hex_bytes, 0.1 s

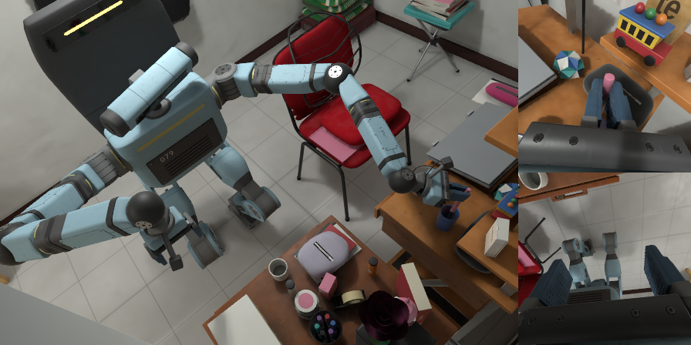R -367 772 369, 0 100 0, -79 0 -61, 94. L 379 991 547, 93 31 -20, -21 0 -98, 10. Camera 1191, -17 80 57, 98 21 0

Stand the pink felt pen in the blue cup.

8008008008008008000007508018227F2800806FFF
